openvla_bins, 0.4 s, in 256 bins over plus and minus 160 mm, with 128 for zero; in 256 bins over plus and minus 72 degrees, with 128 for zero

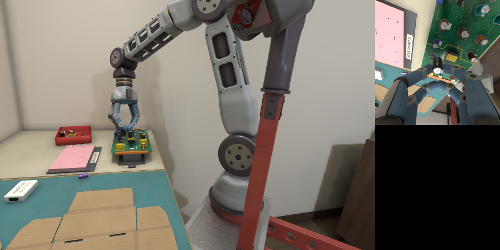R -229 9 738, 3 100 -5, 80 0 61, 15, tips 18 -15 146, 18 16 146, -18 6 143, -18 -5 143. Base. Camera 1129, 8 -96 -26

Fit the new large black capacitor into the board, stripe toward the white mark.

124 135 117 127 138 120 1 128 128 128 128 128 128 128 128 128 128 128 128 128 128 128
